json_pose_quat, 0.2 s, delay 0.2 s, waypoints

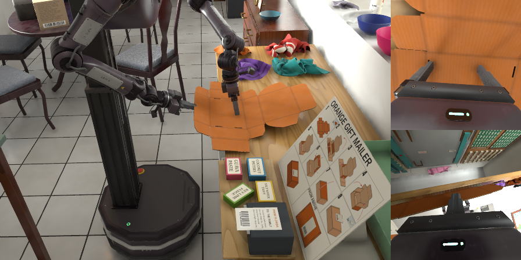R 244 0 782, 81 34 -47, -30 94 17, 0. L 430 39 761, 18 0 -98, -1 -100 0, 110. Base. Camera 313 -1296 1560, -4 82 -57, 100 2 -4
{"right": {"position": [0.244, 0.000, 0.782], "rotation": [0.493, -0.090, 0.853, 0.149], "gripper": 0.000}, "left": {"position": [0.430, 0.039, 0.761], "rotation": [0.001, 0.996, -0.002, 0.090], "gripper": 0.110}, "base": [0.000, 0.000, 0.000]}

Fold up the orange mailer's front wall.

{"right": {"position": [0.299, 0.014, 0.810], "rotation": [0.451, -0.084, 0.874, 0.158], "gripper": 0.005}, "left": {"position": [0.428, 0.039, 0.751], "rotation": [-0.001, 0.996, 0.004, 0.085]}}
